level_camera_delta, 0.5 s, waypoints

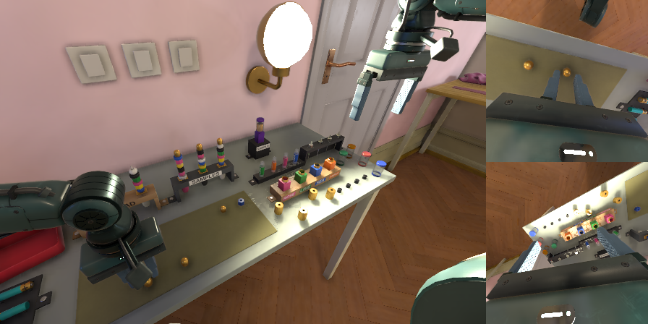R 303 177 436, 0 100 0, -96 0 -30, 110. L -193 407 186, 0 100 1, -86 0 -51, 27. Base. Camera 1208, 0 59 81, 100 0 0

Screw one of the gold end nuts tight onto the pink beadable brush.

L501522500 B500500500
